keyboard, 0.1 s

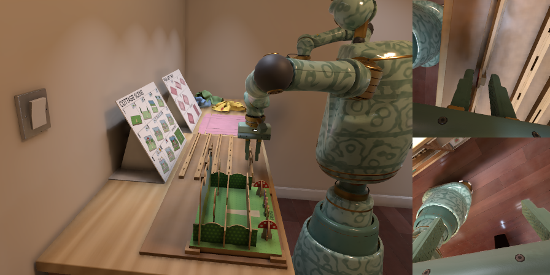R 486 229 1525, 1 100 0, 39 0 92, 110. L 177 403 989, 0 100 0, -100 0 10, 23. Base. Camera 461, 1 32 95, 100 -3 0

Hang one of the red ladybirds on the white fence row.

-
